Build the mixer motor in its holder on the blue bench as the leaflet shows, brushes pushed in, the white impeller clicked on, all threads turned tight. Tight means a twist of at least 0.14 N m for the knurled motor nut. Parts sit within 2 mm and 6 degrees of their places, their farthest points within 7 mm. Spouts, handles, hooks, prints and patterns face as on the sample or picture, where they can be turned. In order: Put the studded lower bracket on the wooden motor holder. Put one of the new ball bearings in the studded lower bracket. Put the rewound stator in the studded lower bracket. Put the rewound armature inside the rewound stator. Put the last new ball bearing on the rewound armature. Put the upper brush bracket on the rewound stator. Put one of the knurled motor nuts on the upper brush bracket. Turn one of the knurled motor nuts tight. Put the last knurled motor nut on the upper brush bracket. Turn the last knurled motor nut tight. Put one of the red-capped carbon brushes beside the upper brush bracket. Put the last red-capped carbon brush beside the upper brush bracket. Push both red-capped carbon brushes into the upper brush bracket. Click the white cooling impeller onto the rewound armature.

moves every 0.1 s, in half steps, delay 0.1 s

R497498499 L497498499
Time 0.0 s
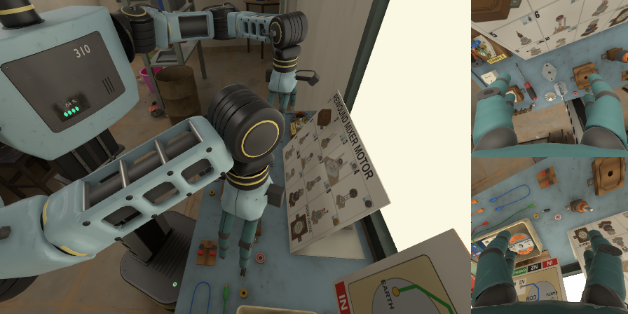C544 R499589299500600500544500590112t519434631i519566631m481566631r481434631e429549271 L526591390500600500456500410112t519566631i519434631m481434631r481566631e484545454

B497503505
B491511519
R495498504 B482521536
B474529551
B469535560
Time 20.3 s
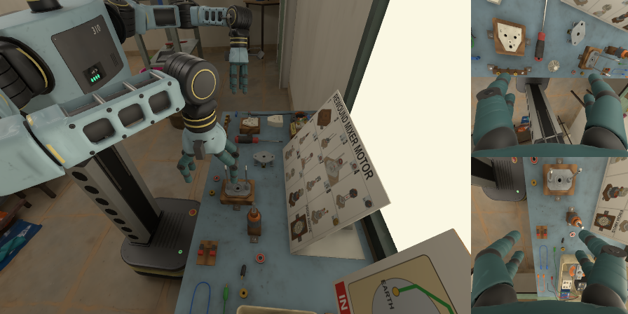C544 R479590332500600500600500493086t519449631i519551631m481551631r481449631e418536285 L492594433490590459518461410112t519566631i519434631m481434631r481566631e443549510

L424378270398384663500e506554475
L451360304405382700500e500560476
L491368345414386734500e496564473
L529400389425396757500
L555456425434408772500
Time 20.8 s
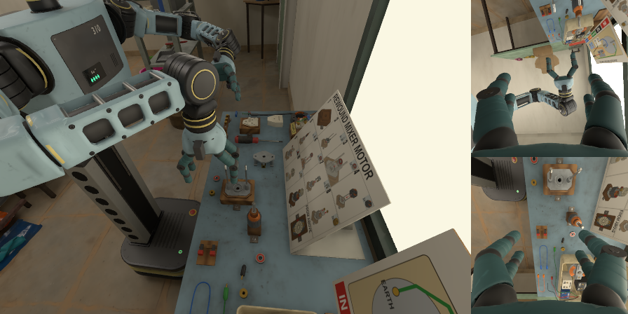C544 R479590332500600500600500493086t519449631i519551631m481551631r481449631e418536285 L478571388485522404599497484112t519566631i519434631m481434631r481566631e444558505

L562524453444418779500
L544588472453428775500
L510634484464434760500e478566473
L469660490475440740500e476560474
L434662496486446713500e480548476
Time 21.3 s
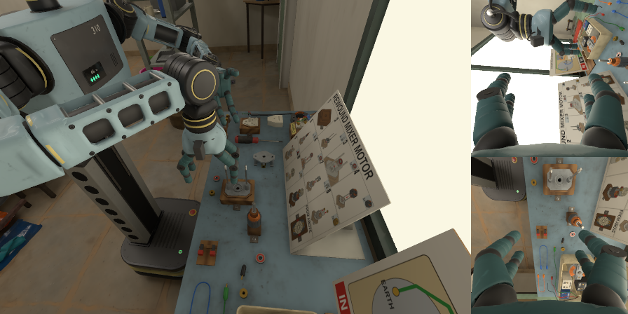C544 R479590332500600500600500493086t519449631i519551631m481551631r481449631e418536285 L489577377539508408462592491112t519566631i519434631m481434631r481566631e441573499

L411646500496456679500
L404618503504466644500
L414586505507474607500
L438554505507484570500
L464528504505492538500
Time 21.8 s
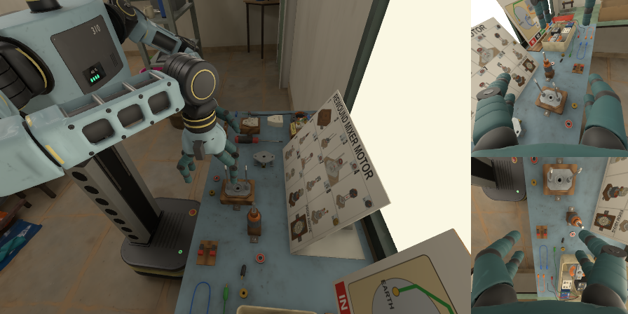C544 R479590332500600500600500493086t519449631i519551631m481551631r481449631e418536285 L475601377533546418406515470112t519566631i519434631m481434631r481566631e438579496

hold
hold
hold
hold
hold
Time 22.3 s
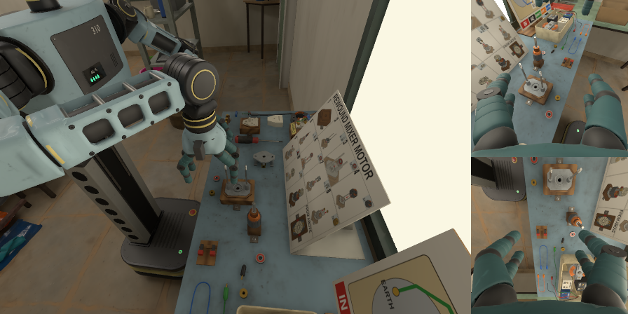C544 R479590332500600500600500493086t519449631i519551631m481551631r481449631e418536285 L471605377528553420406500467112t519566631i519434631m481434631r481566631e437580496

hold
L496498502
hold
L496498502
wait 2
L498518501t500488500i500512500m500512500r500488500
L498542501
L498578501t500489500i500511500m500511500r500489500e486518493
L498606501t500489499i500510499m500510499r500490499e481524489
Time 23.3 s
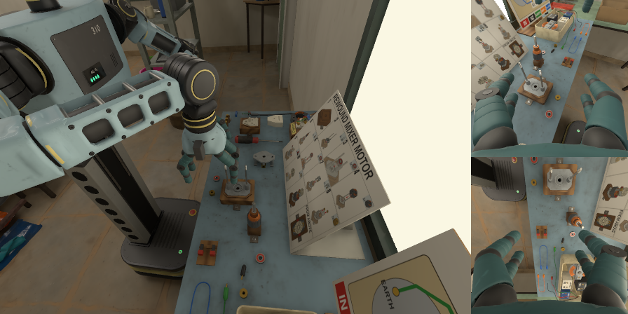C544 R479590332500600500600500493086t519449631i519551631m481551631r481449631e418536285 L471607377528553420406500467099t519557632i519442632m481442632r481558632e436581496

L498624501t500489500i500511500m500511500r500489500e479528483
L496628502t500489500i500511500m500511500r500489500e477532480
L496612502t500488500i500512500m500512500r500488500e481528478
L496588502t500488500i500511500m500511500r500489500e486522480
L496554502t500488500i500511500m500511500r500489500e491514486
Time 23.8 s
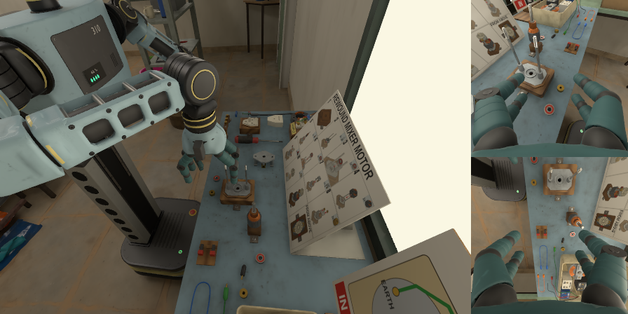C544 R479590332500600500600500493086t519449631i519551631m481551631r481449631e418536285 L471630377528553420406500467069t519542631i519456631m481457631r481544631e432586493

Lt500490500i500512500m500512500r500488500e497506493
Lt500495500i500510500m500510500r500490500
Lt500496500i500505500m500505500r500495500
Lt500497499i500504499m500504499r500496499
Lt500489498i500514497m500514497r500486497
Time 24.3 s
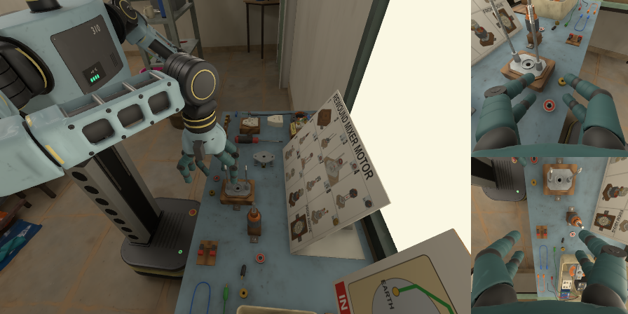C544 R479590331500600500600500493086t519449631i519551631m481551631r481449631e418536285 L470637377528553420406500467042t519529631i519471631m481471631r481529631e431588491

L498502501t500499500i500502500m500502500r500498500
L497512504
L497524504t500505501
L497534504
L497538504
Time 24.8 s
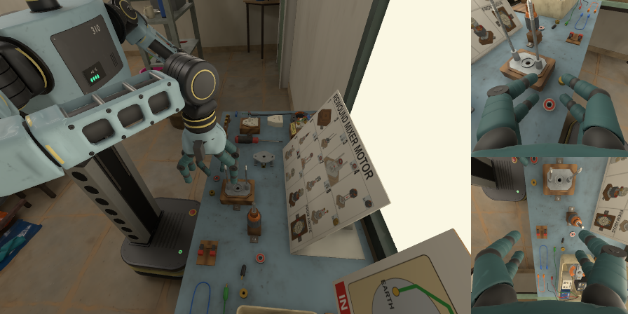C544 R479590331500600500600500493086t519449631i519551631m481551631r481449631e418536285 L470638377528553420406500467035t519526631i519475631m481475631r481526631e431588491

L496538502
L497534504502500499500
L497524504
hold
L498504501
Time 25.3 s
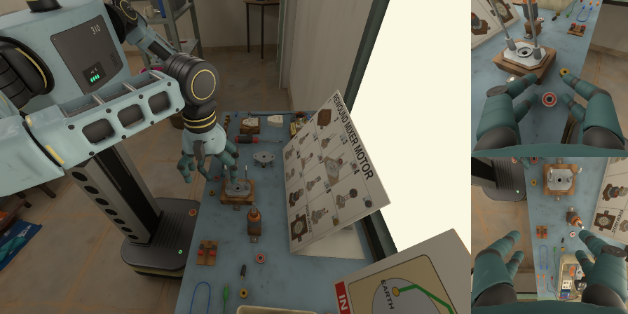C544 R479590331500600500600500493086t519449631i519551631m481551631r481449631e418536285 L470646378528553420406500467037t519527631i519474631m481474631r481526631e430590489

hold
hold
L498500501
L498502501r500501500
hold
Lm500499500
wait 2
L497500499
L497498499498498501500
Lm500499500
Lr500502500
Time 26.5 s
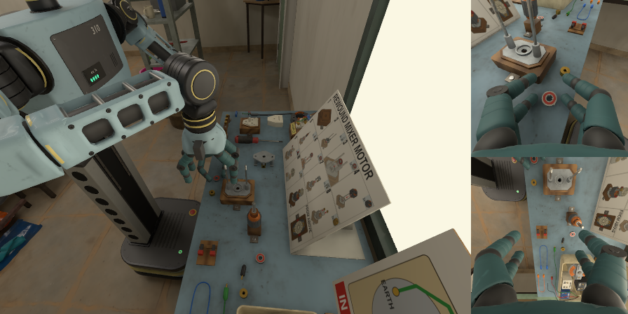C544 R479590332500600500600500493086t519449631i519551631m481551631r481449631e418536285 L470646377528553420406500467037t519527631i519474631m481473631r481526631e429590489

L498498501500500500500r500501500
hold
Lr500499500
L498500501
Lm500506500r500494500
Lm500504501r500496501
Lr500496501
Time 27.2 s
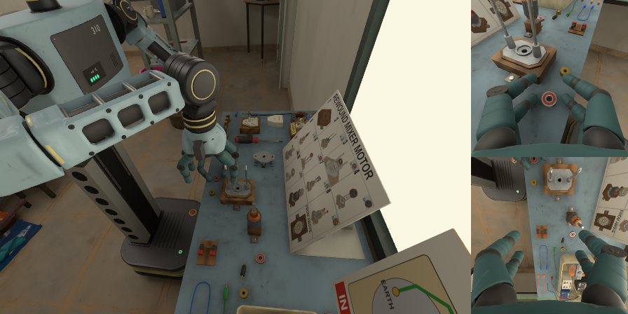C544 R479590332500600500600500493086t519449631i519551631m481551631r481449631e418536285 L470646377528553420406500466037t519527631i519474631m481473631r481526631e429590488

Lm500504501r500496501
Lm500504501r500495500
Lm500504501r500494500
Lm500504501r500494500
Lm500505500r500494499
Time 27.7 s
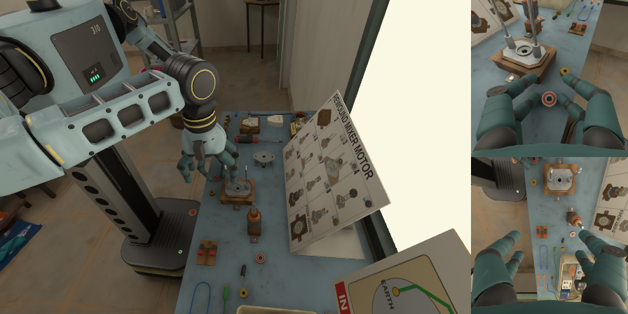C544 R479590332500600500600500493086t519449631i519551631m481551631r481449631e418536285 L470646377528553420406500466037t519527631i519474631m481477633r481520632e429590489

Lm500505500r500493499
Lr500493499
hold
Lr500495499
hold
hold
